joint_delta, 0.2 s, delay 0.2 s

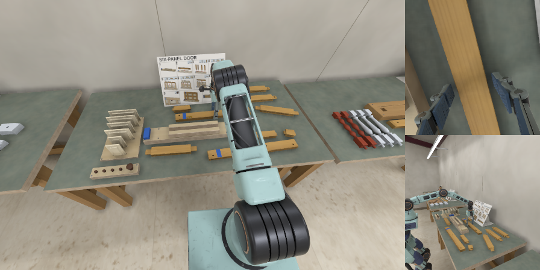R joints -5 71 -11 49 13 60 82, 701 1 31, 0 0 -100, 100 5 0, 68. Torso joints 358. Base. Camera -5 129 727, 61 -5 -79, -8 -100 0

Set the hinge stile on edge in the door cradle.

R500505500500501494500500
